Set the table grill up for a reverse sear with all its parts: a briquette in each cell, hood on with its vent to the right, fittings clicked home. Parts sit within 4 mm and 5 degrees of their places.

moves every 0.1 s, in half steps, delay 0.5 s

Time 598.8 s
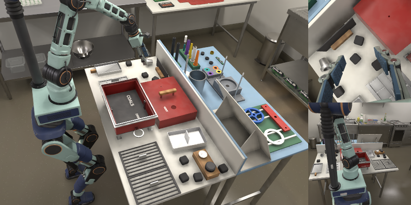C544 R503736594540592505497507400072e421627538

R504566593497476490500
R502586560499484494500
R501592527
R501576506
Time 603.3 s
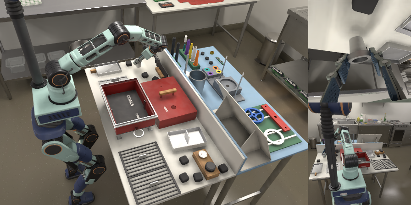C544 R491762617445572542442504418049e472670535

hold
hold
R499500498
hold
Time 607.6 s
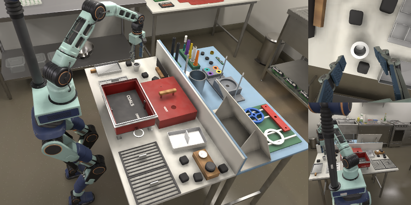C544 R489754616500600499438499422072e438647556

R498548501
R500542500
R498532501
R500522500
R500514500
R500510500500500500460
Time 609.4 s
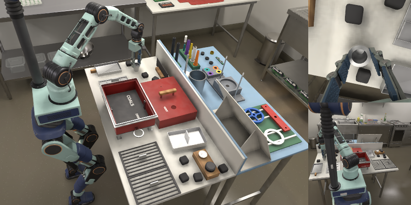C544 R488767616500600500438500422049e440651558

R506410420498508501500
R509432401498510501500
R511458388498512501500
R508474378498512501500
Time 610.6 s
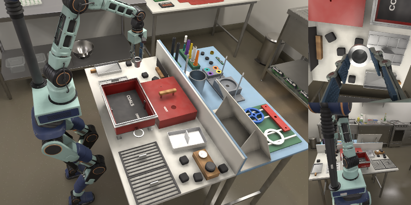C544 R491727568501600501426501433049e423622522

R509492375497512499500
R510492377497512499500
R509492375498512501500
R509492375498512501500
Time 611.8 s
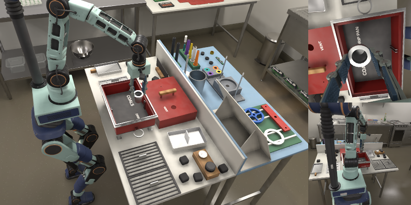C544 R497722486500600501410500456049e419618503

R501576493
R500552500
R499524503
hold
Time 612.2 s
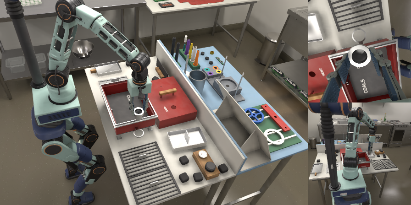C544 R498732463499600501407500463049e432623499

hold
hold
hold
hold
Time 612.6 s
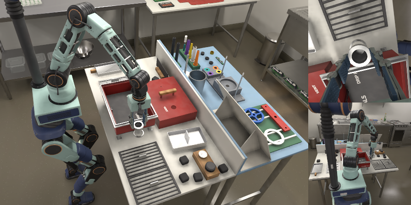C544 R498746461500600500407500463049e438626499

hold
R503500501
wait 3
R502506499
R502512499
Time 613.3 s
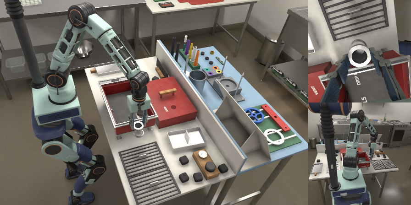C544 R498746461500600500407500463049e438626499

R502518499
R500524500
R500532500
R500536500
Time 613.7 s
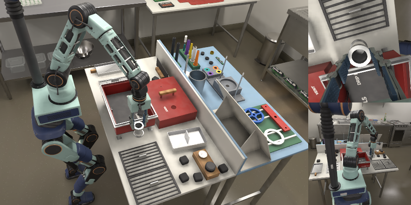C544 R499747461500600500407500463049e439626499

R500532500
R500522500500502500500
R500514500
R500510500500500500500
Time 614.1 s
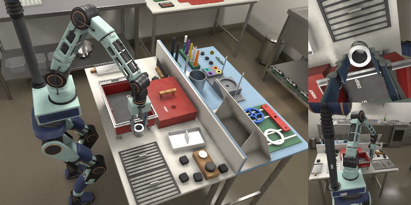C544 R499752461500600500407500463049e442628498

hold
hold
R500500500
hold
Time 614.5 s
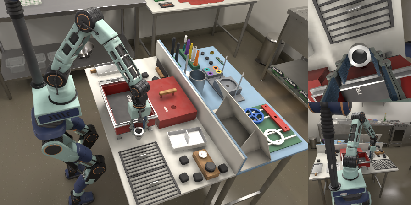C544 R499758461500600500407500464049e445630497

hold
hold
R500500500500500500517
hold
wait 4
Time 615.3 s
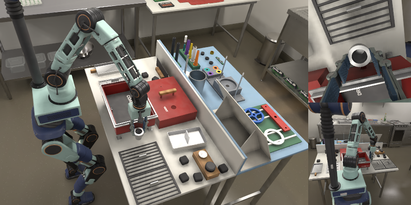C544 R499758461500600500407500464049e445630497

R500492500
R500468500
R501440506
R504412520
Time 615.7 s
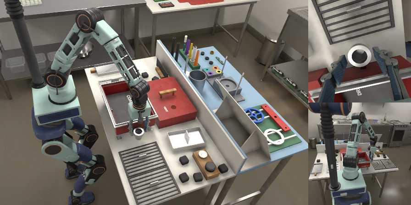C544 R499758461500600500407500464066e445630497

R509406547501500502500
R516422582504500503500
R523450608
R525482620
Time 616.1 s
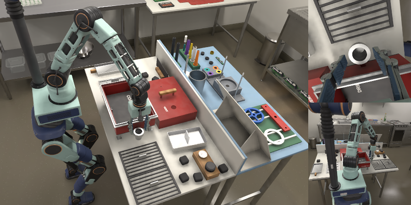C544 R499751461500600500407500464066e441627498

R526500627504500503464
R528508630505502502500
R527510628
R526510627504500500500
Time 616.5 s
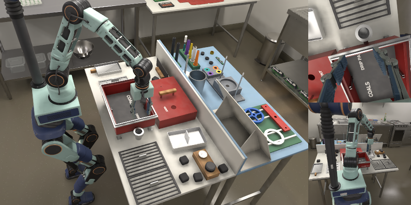C544 R502735477499600502407500464066e431622504

R526510627505500502500
R526510627505500502500
R527510628504500500500
R526510627504500500500
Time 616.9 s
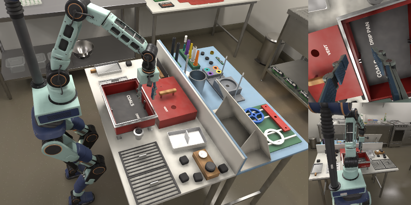C544 R508735505498600503406500465049e433624512

R525510625504500500500
R526510627504500500500
R525510625504500500500
R527510624504500500500
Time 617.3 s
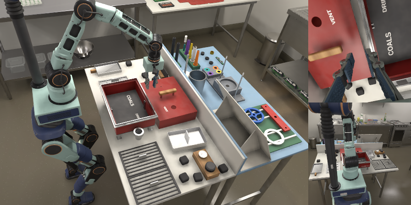C544 R514738533497600506406499465030e439628521

R527510628504500500500
R525510625504500500500
R526510627506500499500
R527510624506502499500
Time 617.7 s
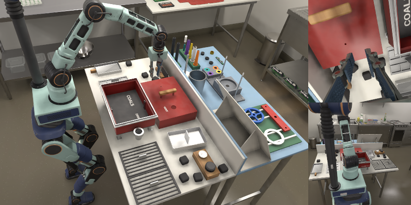C544 R520740561496600508406499465030e445636532

R526518618504502500500
R523540603504500500500
R517556570504500500500
R508554537
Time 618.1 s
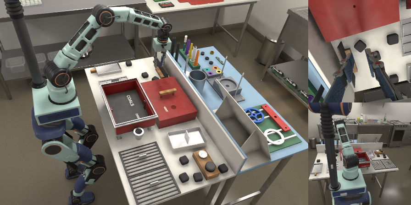C544 R526742589495599510406499465030e453650544

R505540509
R502518499
hold
hold
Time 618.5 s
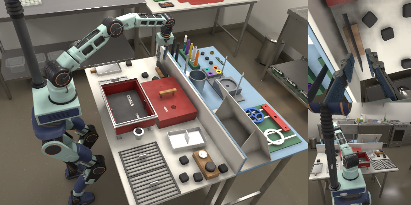C544 R530749611494599512406499465030e462672554

hold
R503524501500498500500
R505546504
R504550503
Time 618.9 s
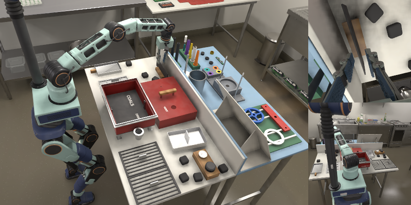C544 R531755612495599513406500465030e462674555

R503534501
R500522500
R500516500500500500470
R500508500
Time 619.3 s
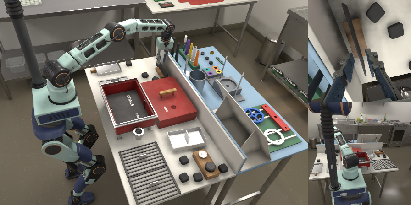C544 R531760613495599513406499465030e463677555

hold
hold
hold
hold
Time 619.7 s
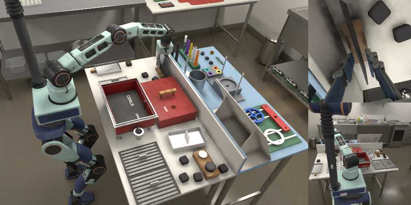C544 R531765613495599513407500464029e464679556

hold
R500500500
R500496500
R500476500
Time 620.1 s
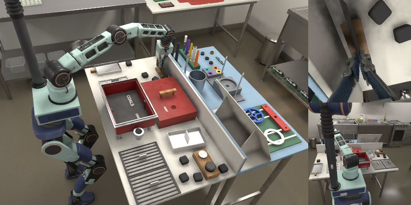C544 R532766613495599513407500464004e464680556

R499448498
R500414496
R497392490500496500500
R489384474500488500500
R479388457500482500500
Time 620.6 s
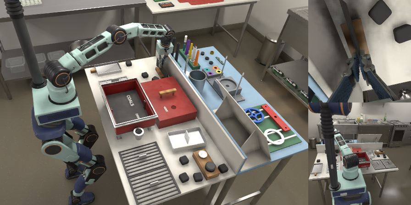C544 R531765613494599513407499464003e464679556

R469408433500474500500
R461428412498464501500
R453454398498460501500
R449474389498456501500
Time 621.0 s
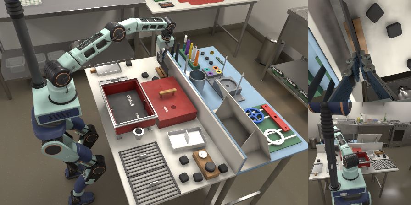C544 R531747611494599513407500462003e461669553

R449488389498456501500
R449494389498454501500
R449496389498454501500
R449496387496456502500
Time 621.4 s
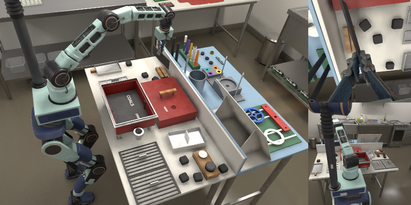C544 R524729595492599512418500442003e452647542

R452496387496456502500
R452498387498454501500
R449496387498454501500
R449496387498456501500
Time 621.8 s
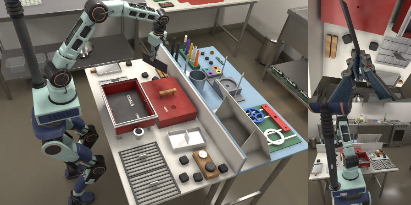C544 R512727570489599509443501418003e441632528

R452496387498456501500
R450496384498454501500
R450496388498456501500
R451498390496456502500
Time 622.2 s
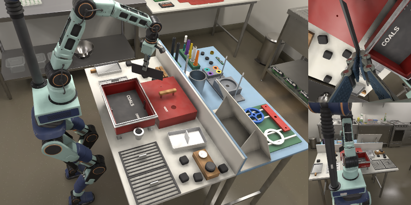C544 R501727546487599504474501403003e431623516

R457508401498460501500
R464520415498466501500
R479530448498480501500
R494532480
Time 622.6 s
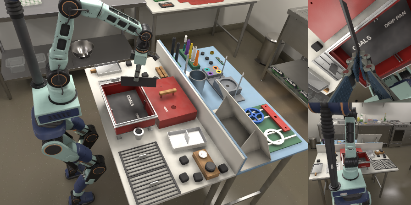C544 R489726521487599500508501400003e419618507

R502522499
R501506502
hold
hold
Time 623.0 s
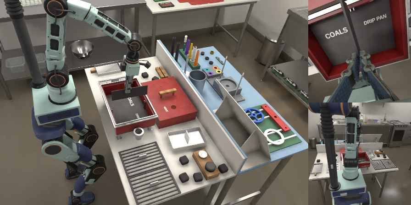C544 R480730500487599496536500407003e413617503

R501504502501500497500
R499510503502498495500
R498514501502498495500
R498518501
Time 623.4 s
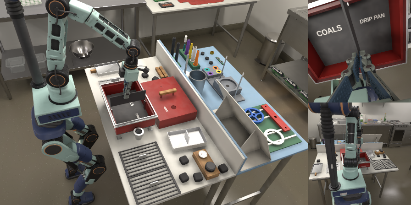C544 R480734499487599495537500407003e415617503

R500522500
R498522501
R500512500
hold
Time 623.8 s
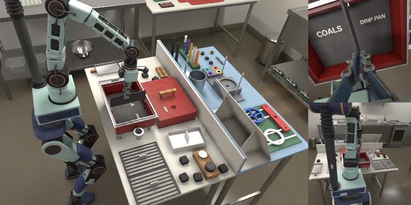C544 R480735500489599495538500407003e414617503

R500496500502500499500
hold
R500498500
hold
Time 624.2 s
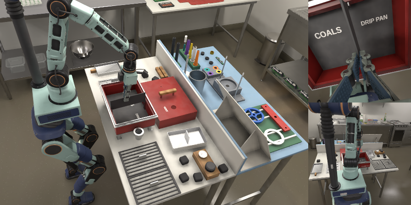C544 R479740500490599496537500407003e417618504

hold
R500518500
R501540502
R501548502
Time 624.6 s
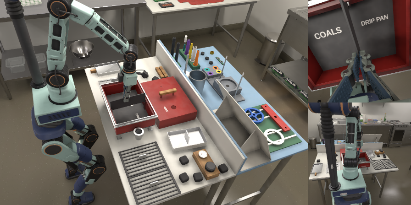C544 R479740500490599496537500407003e417618504

R500542500
R500532500
R501522502
R501512502
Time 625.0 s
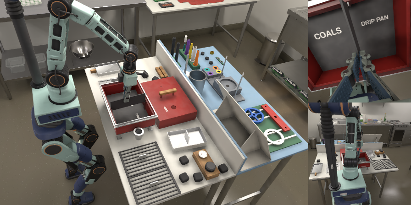C544 R480744500490599496537500407003e420619504

R500510500500500500514
R498508501
hold
hold
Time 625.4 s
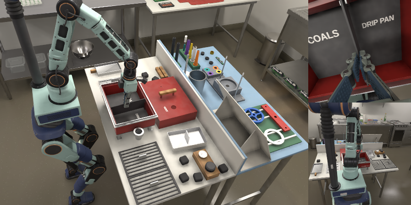C544 R480753500490599496537500407003e426620505

R499496498
R500474500
R499448503
R496418514
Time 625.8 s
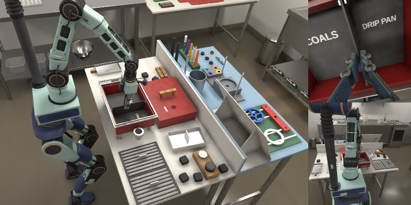C544 R480755500489599496537500407017e427621506

R491404530
R479422563501500497500
R469450595
R460480618501500497500
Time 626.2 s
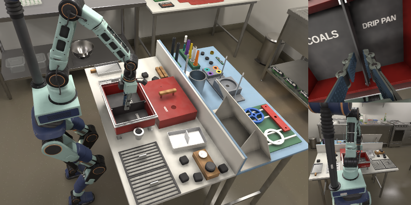C544 R480751500490599496537500407020e423619505

R459504623503500496510
R460514621504500495500
R461516620504500495500
R458516622505500497500
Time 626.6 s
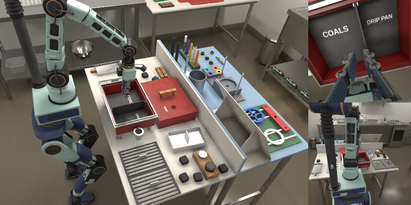C544 R476733510492600496537500407020e408616503

R458518622505500497500
R461528620504502495500
R465544609
R473570582504500498500
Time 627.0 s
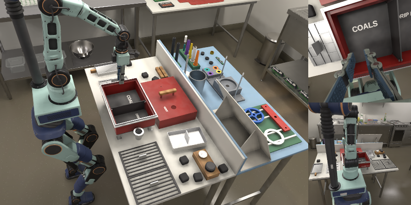C544 R468734536496600497537499407030e406616506

R486586550
R492576523
R497554506
R500526500
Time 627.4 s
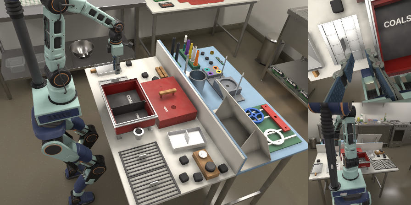C544 R459739562499600498536499407030e412618515

R502508499
R502502499502500499500
hold
R500500500
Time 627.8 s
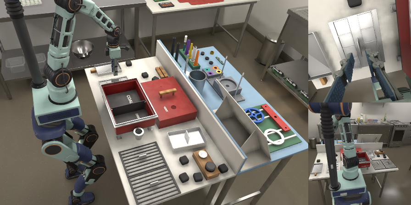C544 R456755572499600499537499407030e421622524

R500504500
R499522498
R501542497
R502544499500502500500
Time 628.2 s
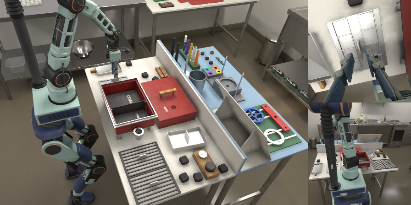C544 R456757572500600500537500407030e421622524

R502534499
R500522500
R500514500500500500470
hold
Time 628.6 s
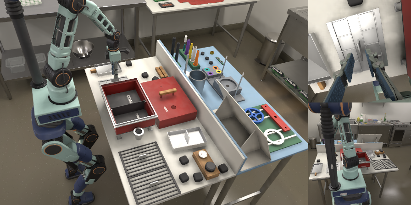C544 R456760571500600500536500407030e424624527

hold
hold
hold
hold
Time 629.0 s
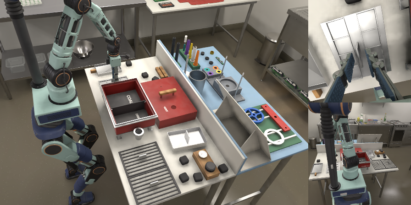C544 R457767572500600500536500407030e427626530

hold
hold
R500496500
R500478500
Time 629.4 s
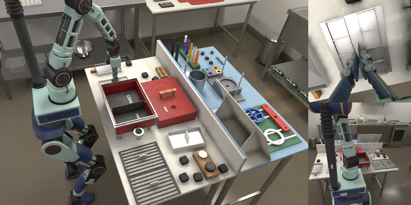C544 R457767572500600500536500407006e427626530

R500452500
R500422500
R500398500
R500386500
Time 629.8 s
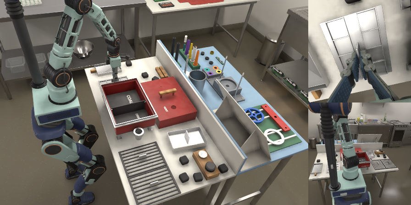C544 R457767571500600500536500407005e427626530

R502384495
R512388476
R520404451
R531432421
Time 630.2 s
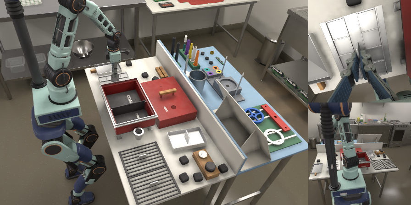C544 R456752571499600500536500407005e419621522

R536460402
R539478394
R541484393
R542486390497498499500
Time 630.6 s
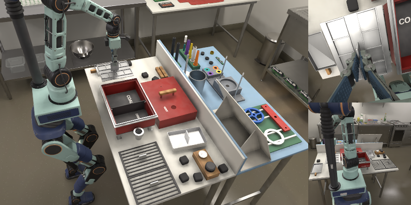C544 R459729566499600500536500407005e406616510

R540490391
R532514411
R525538432
R514544466
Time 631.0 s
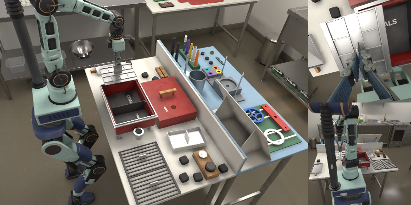C544 R467723543499600501536501407005e399615503

R503536489
R500520500
hold
hold
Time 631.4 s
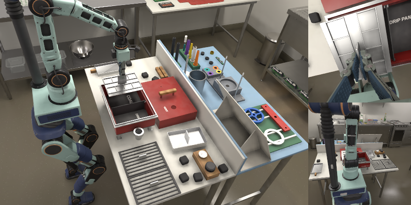C544 R474726523499600501537501407005e400615501

R500496500
R500500500
R500516500
R500536500
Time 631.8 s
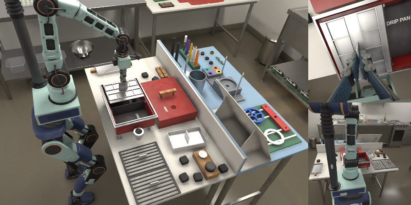C544 R474732522499600500537500407005e403616502

R500556500
R500568500
R500562500
R499548498
R497534499
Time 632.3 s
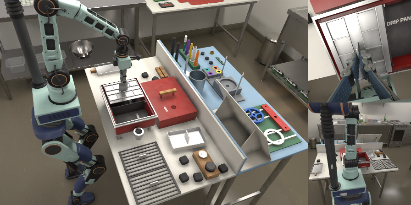C544 R474734522500600500537500407005e405616503

R498522501
R501512502
R500506500
R500502500
